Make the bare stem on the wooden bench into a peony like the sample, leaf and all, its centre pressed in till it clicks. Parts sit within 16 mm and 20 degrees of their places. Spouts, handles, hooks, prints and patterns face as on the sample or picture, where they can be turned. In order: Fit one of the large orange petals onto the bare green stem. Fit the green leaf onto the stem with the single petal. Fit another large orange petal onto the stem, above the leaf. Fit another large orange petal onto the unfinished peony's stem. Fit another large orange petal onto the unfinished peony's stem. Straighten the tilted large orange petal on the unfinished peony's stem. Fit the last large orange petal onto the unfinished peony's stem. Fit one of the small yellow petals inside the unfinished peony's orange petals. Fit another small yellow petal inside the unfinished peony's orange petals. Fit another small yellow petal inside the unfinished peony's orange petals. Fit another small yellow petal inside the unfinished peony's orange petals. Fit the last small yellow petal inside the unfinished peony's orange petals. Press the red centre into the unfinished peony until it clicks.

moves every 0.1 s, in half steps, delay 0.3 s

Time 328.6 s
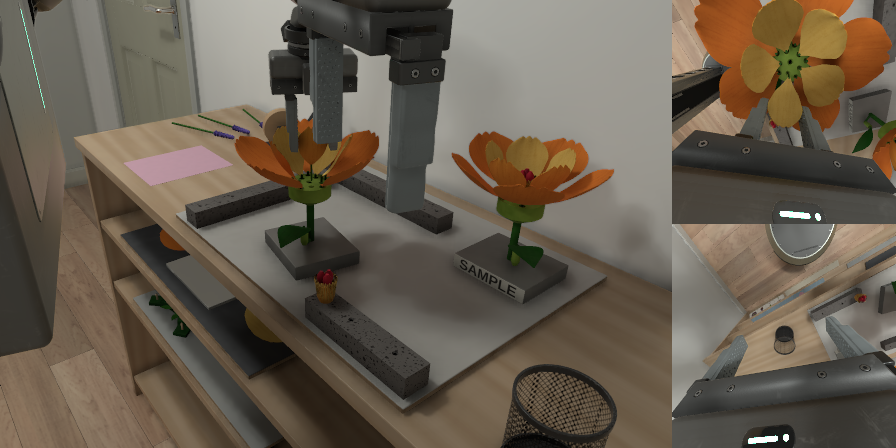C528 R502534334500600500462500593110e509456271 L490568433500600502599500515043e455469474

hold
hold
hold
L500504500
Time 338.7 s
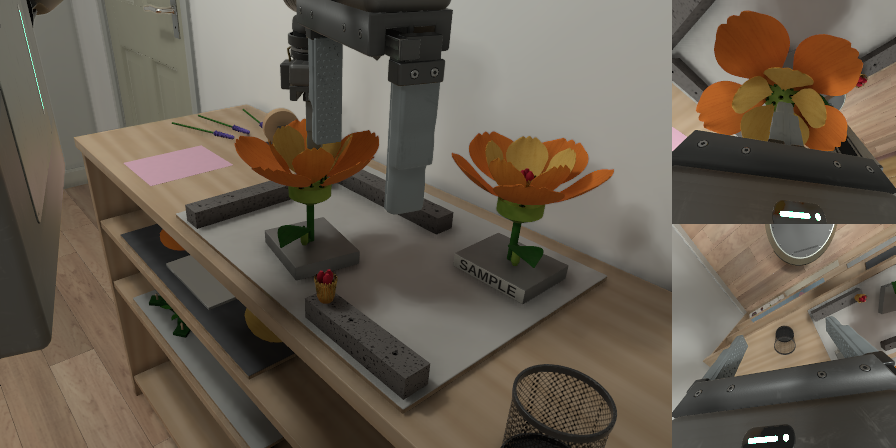C528 R502534334500600500462500593110e509456271 L491571445500600500486500401000e449473482

L500540500
L500540500
L500534500
L500524500
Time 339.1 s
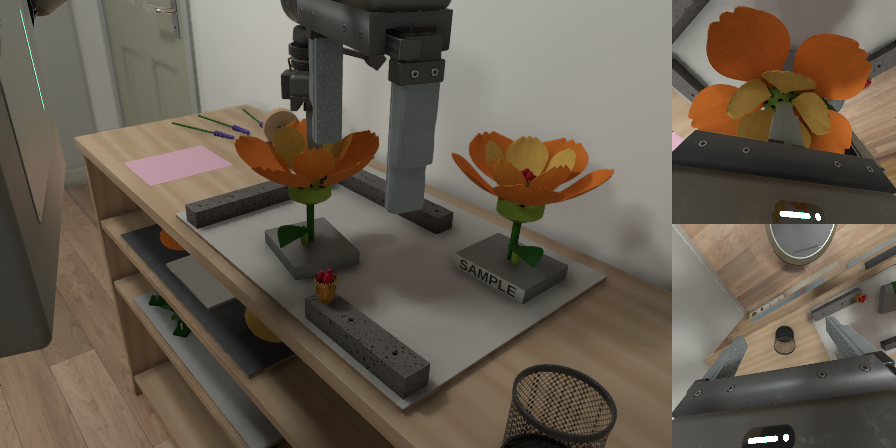C528 R502534334500600500462500593110e509456271 L490576445500600500486500401000e451475482

L500516500
L500512500
L499512498
L498514501
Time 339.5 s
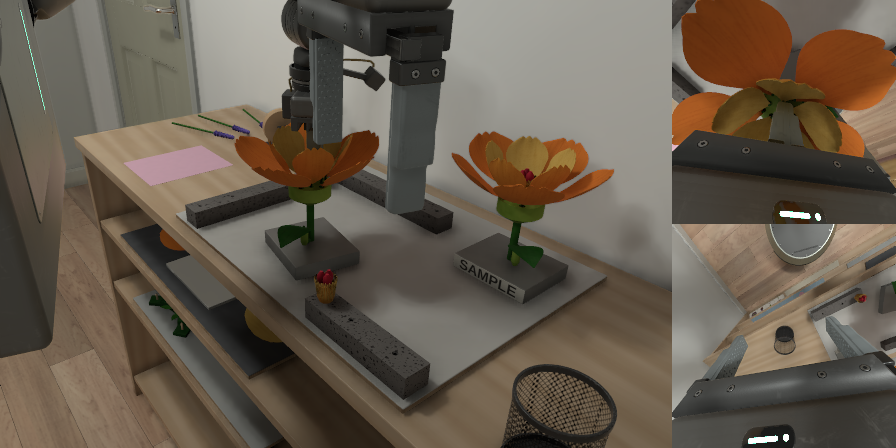C528 R503534334500600500462500593110e509456271 L491582445500600500486500401000e454480483

L501514502
hold
hold
hold
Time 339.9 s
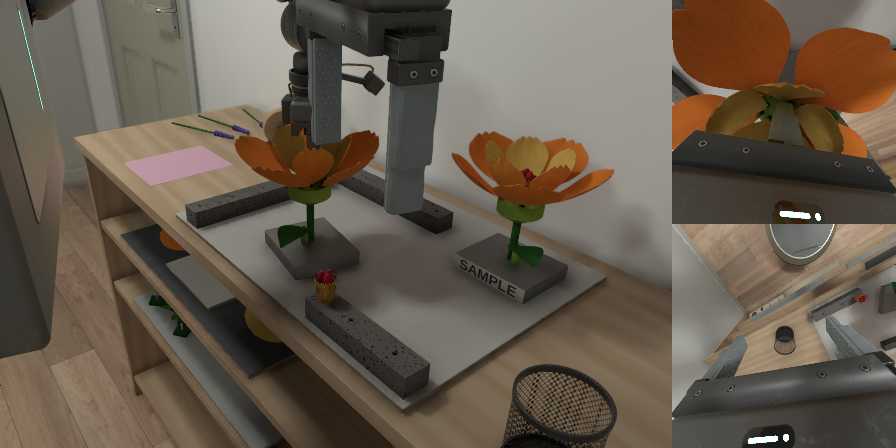C528 R502534334500600500462500593110e509456271 L491584445501600500486500401000e455482483

hold
L498506501
L498496501
L497482503
L497460503
L494440502
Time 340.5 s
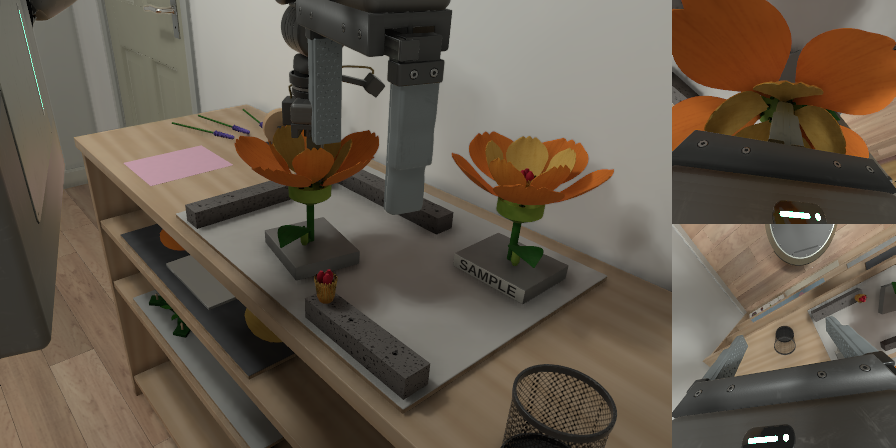C528 R502534334500600500462500593110e509456271 L491584445501600500486500401000e455482483

L493436498e475452494
L494442500
L496460499
hold
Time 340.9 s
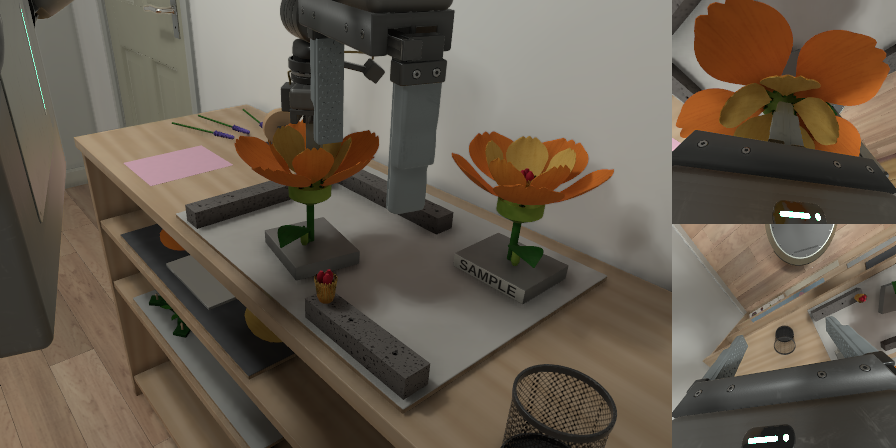C528 R503534334500600500462500593110e509456271 L490576445500600500486500401000e450475483

hold
hold
hold
L500484500500500500540
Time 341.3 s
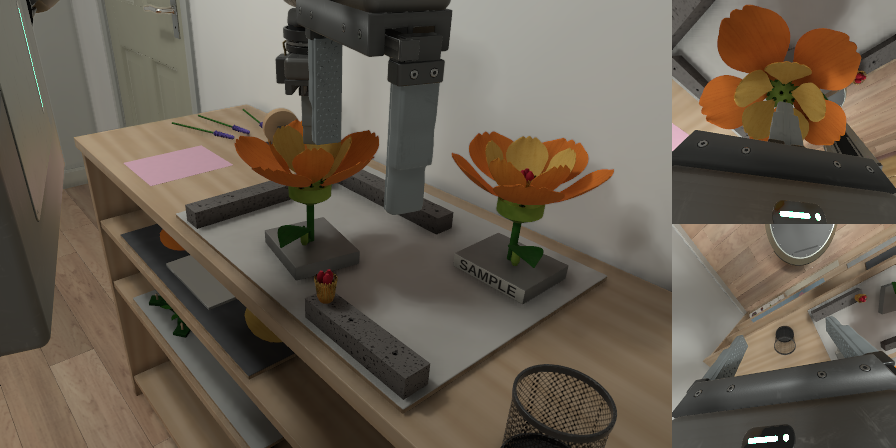C528 R502534334500600500462500593110e509455271 L489569445500600500486500401000e448471483

L501468496500502500540
L505460471500504500540
L509464438500506500538
L515482400501518502500
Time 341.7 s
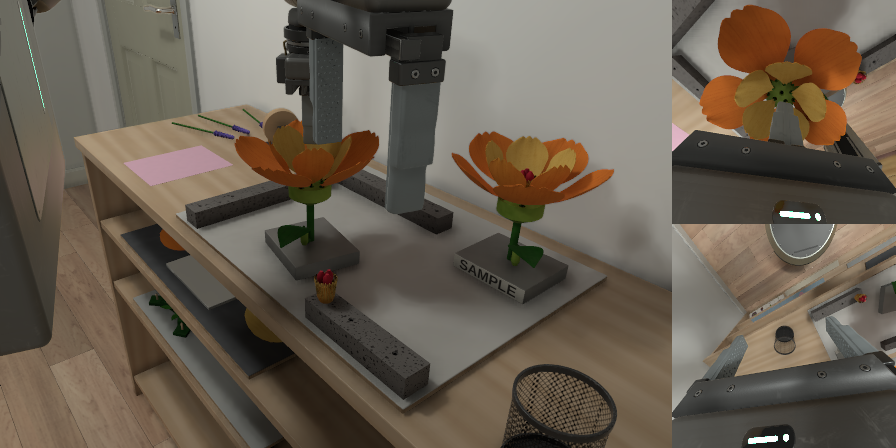C528 R503534334500600500462500593110e509455271 L489568445500600500486500401000e448471483

L520500371501530502500e569486409
L521522356500538500500e581498395
L522540358500542500500
L516568385498540501500
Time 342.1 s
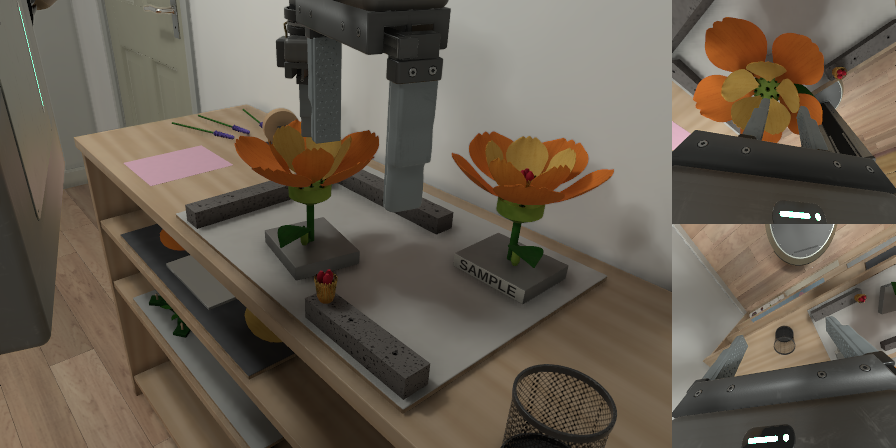C528 R502534335500600500462500593110e509455271 L491562431500600500477500403041e455466470

L510596416498538501500
L505614458497534499500
L502616487499528498500e549580477
L500592500499516498500e532562489
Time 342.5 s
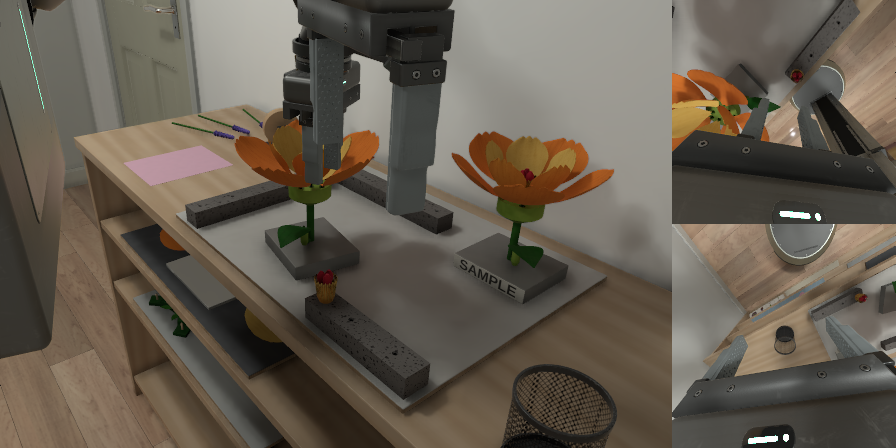C528 R503534334500600500462500593110e509455271 L495572406499600501452500412041e471473452

L500560500
L500528500
hold
hold
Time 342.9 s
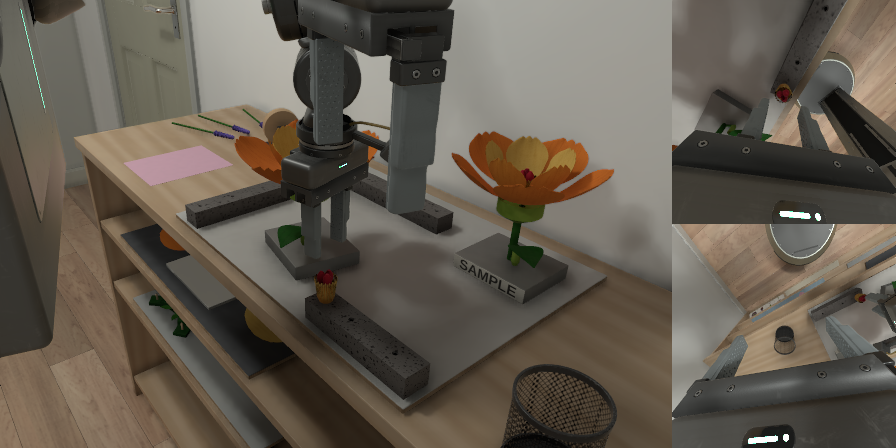C528 R503534335500600500462500593110e509455271 L495592402499600500438500421041e479486448

hold
hold
hold
L499508503
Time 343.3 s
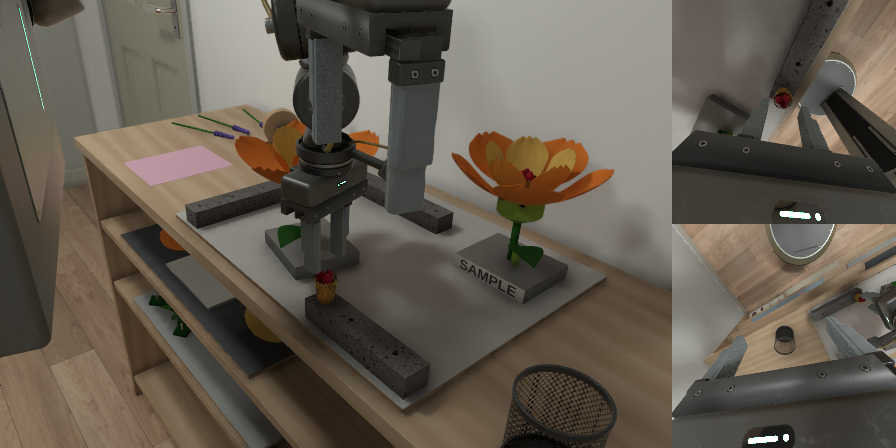C528 R502534334500600500462500593110e509455271 L495594402500600500438500421041e479487448

L499518503500502500500
L499534503
L501542502
L500540500
L500528500
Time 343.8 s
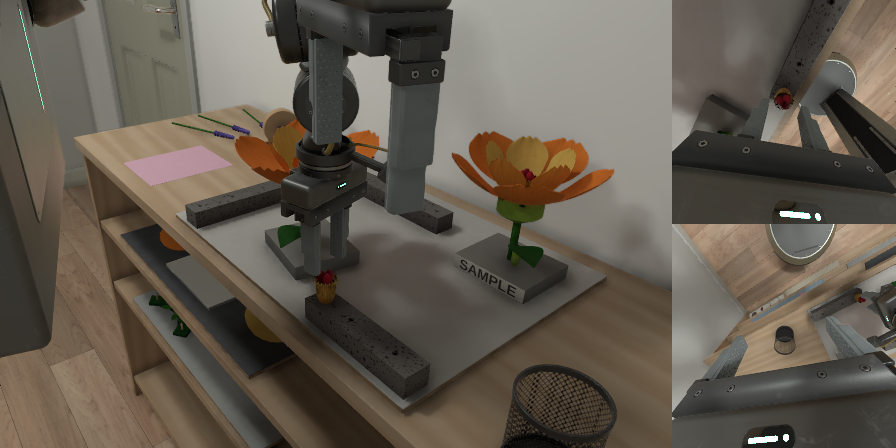C528 R502534334500600500462500593110e509455271 L495596402500600500438500422041e480489448

hold
L498504501
hold
hold
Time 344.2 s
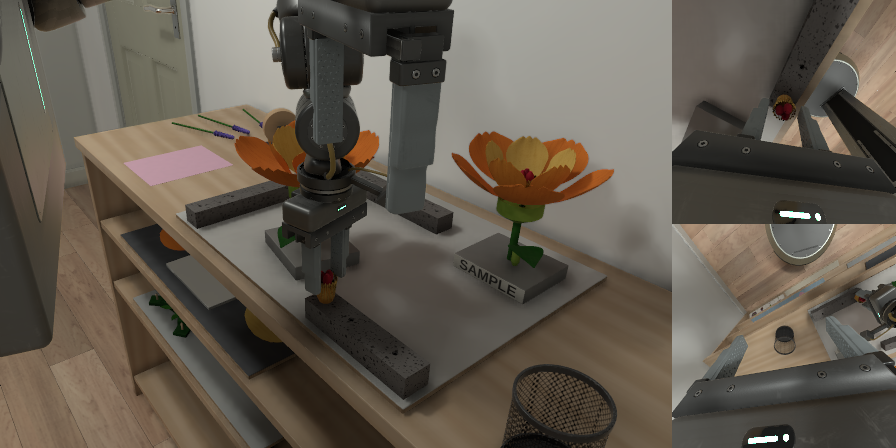C528 R503534334500600500462500593110e509455271 L495603403500600500437500422041e482494448

hold
L500500500500500500496
hold
hold
L500500500500500500496
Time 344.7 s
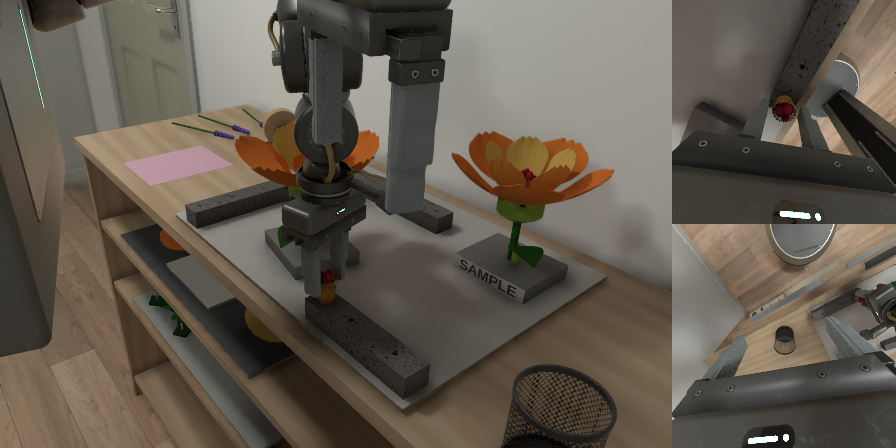C528 R503534334500600500462500593110e509455271 L495603403500600500438500422041e482495448

hold
L500500500500500500496
hold
L500500500500500500496
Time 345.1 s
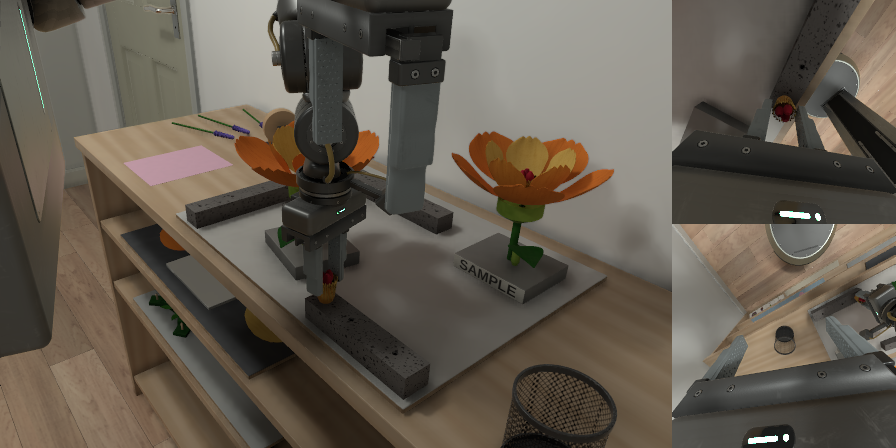C528 R502534334500600500462500593110e509455271 L495603403500600500438500422033e482495448

hold
L500500500500500500496
hold
hold
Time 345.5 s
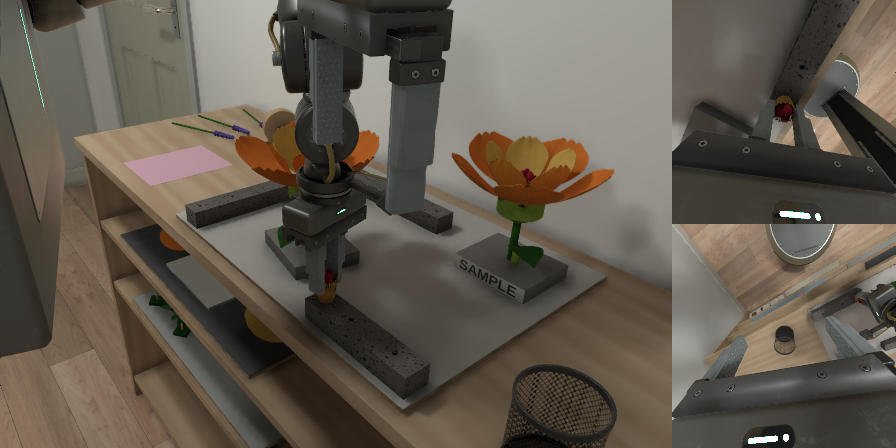C528 R503534334500600500462500593110e509455271 L495604403500600500438500422025e482495448

hold
L500498500500500500496
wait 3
L498490501
L498478501
L500464500
L500454500
L499432503500498500500
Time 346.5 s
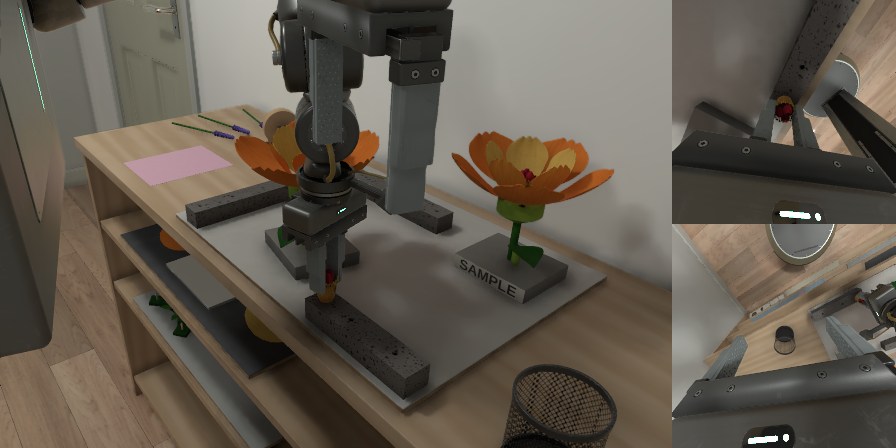C528 R503534334500600500462500593110e509455271 L495602403500600500438500422024e481493448

L499412509e466426511
L497390522500496500500e451412523
L492380539501494502500e439410537
L489382561501492502500e425416555
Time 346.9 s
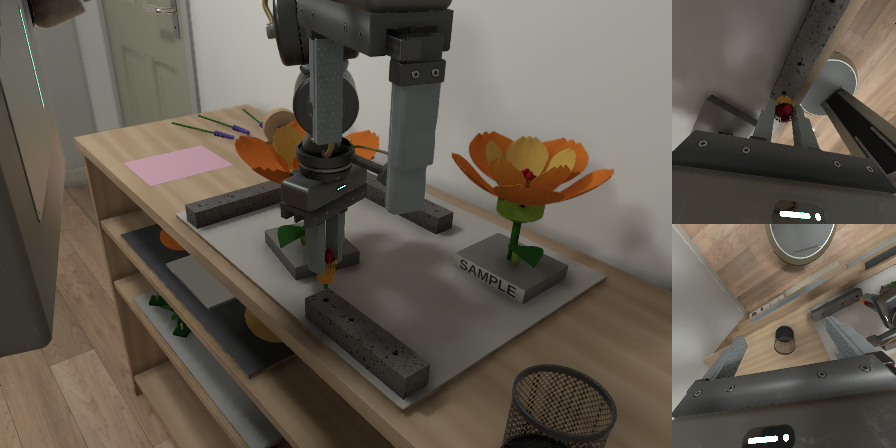C528 R503534334500600500462500593110e509456271 L495591403500600500438500421024e477483450

L487392580500492500500e416428564
L484408598500492500500e410444572
L482422609501492502500e409456575
L481440614501492502500e414472571
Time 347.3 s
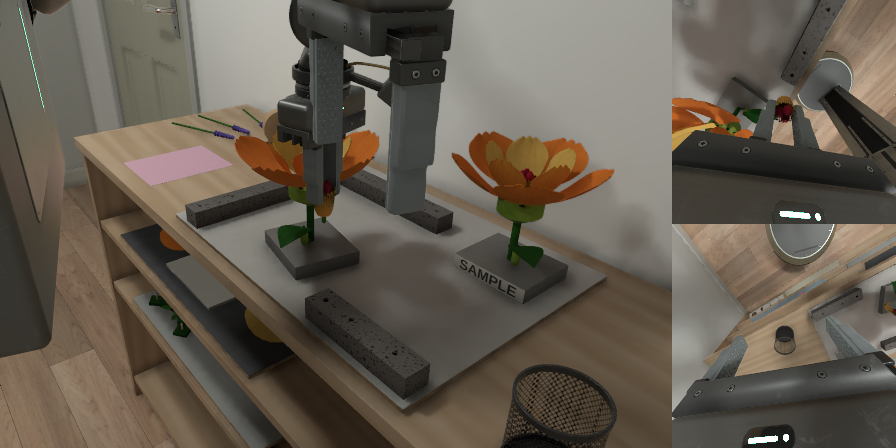C528 R502534334500600500462500593110e509456271 L494568412500600500441500419024e463466460

L481460614501492502500e423486566
L484494596500494500500e446504554
L488528571500496500500e475522544
L495564542502498499500e506540532
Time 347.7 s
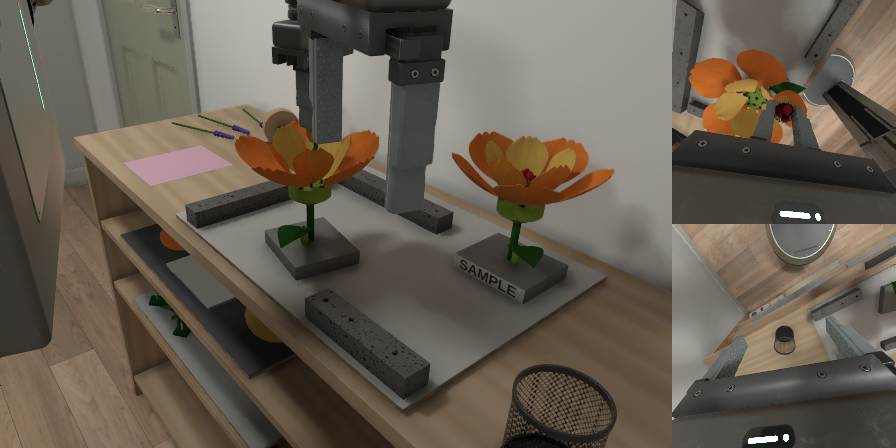C528 R502534334500600500462500593110e509456271 L491555430500600500445500416024e450461471

L500586519502498499500e529552522
L499586504e534552514
L500568500500498500500e528542508
L500546500
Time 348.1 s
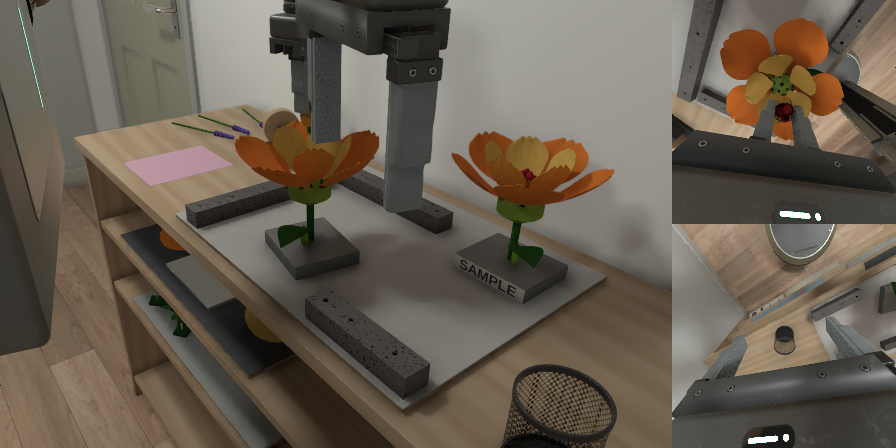C528 R502534335500600500462500593110e509456271 L488561446500600500448500414024e445467482

L497530499
L499514498
hold
L500500500
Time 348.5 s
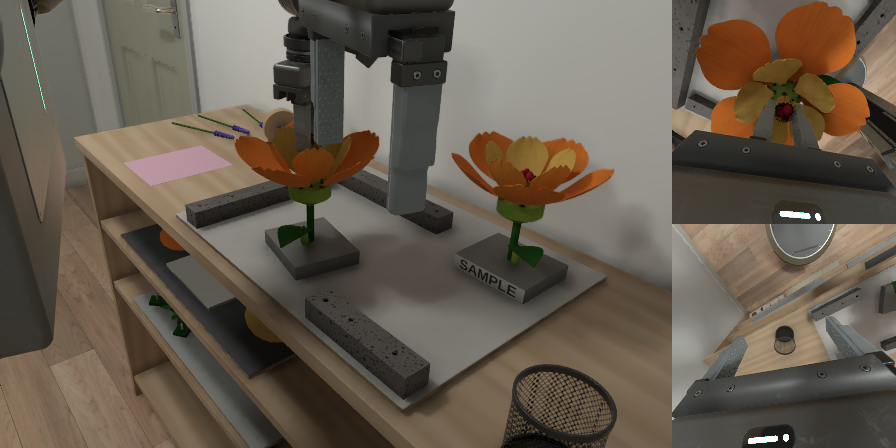C528 R503534334500600500462500593110e509456271 L489574446500600500449500414024e449474483

hold
hold
L500502500
L502506499499500498500
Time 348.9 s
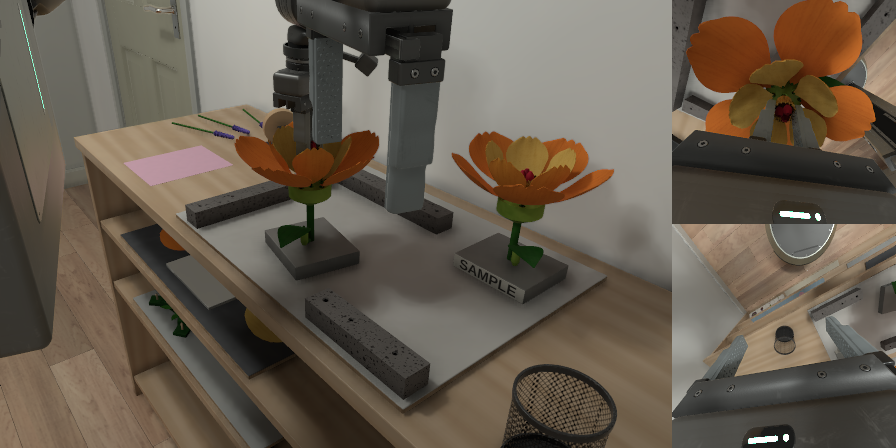C528 R503534334500600500462500593110e509456271 L488575446500600500449500414024e449474483

L501510497
L499512498
L500512500
L500512500
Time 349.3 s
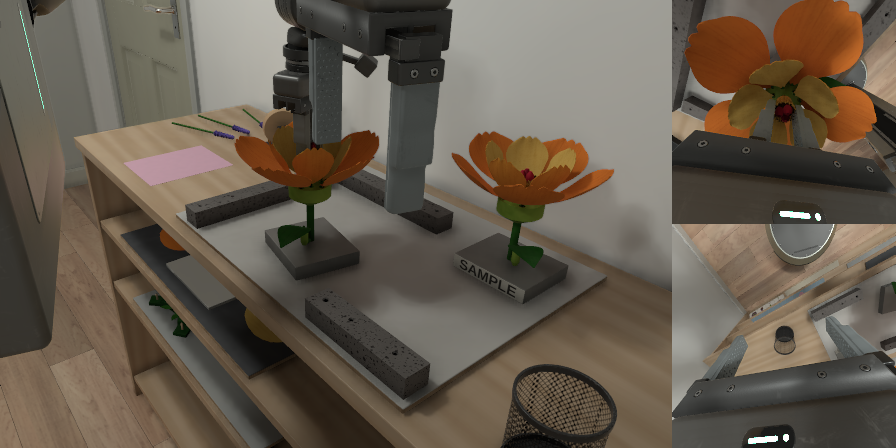C528 R502534334500600500462500593110e509456271 L489576446501600500449500414025e450475483

L500512500
L500512500e506518506
L500512500e505520509
L500512500e505520509
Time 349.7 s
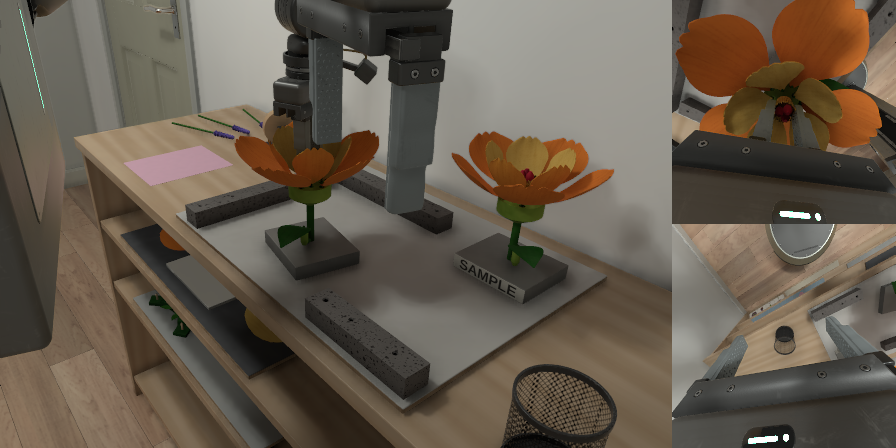C528 R502534334500600500462500593110e509456271 L489578446500600500449500414025e451477484

L500512500e504518507
L500514500
L500512500500500500500
hold
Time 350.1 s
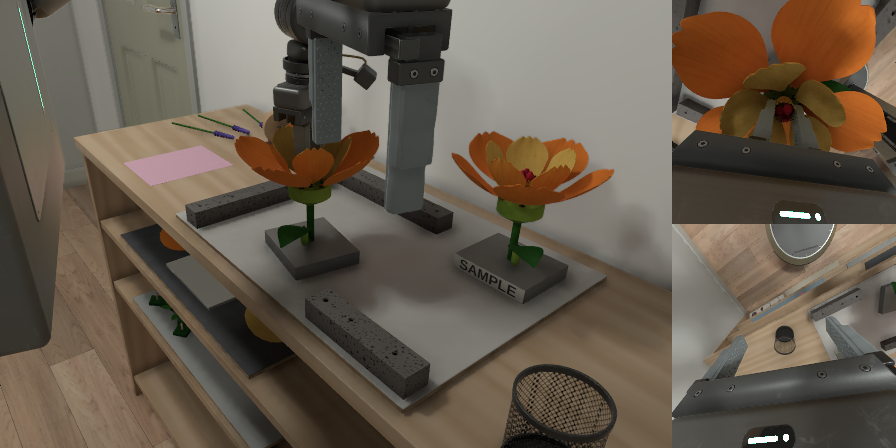C528 R502534334500600500462500593110e509455271 L488580446501600500449500414025e451480485

hold
L500508500
L500504500
L500500500
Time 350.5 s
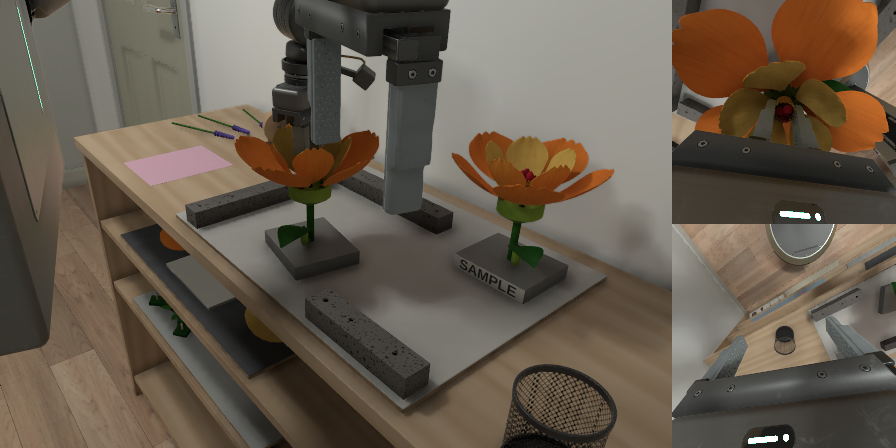C528 R502534334500600500462500593110e510455271 L488580446501600501449501414024e451480485

L500498500
hold
hold
L500498500500500500513
hold
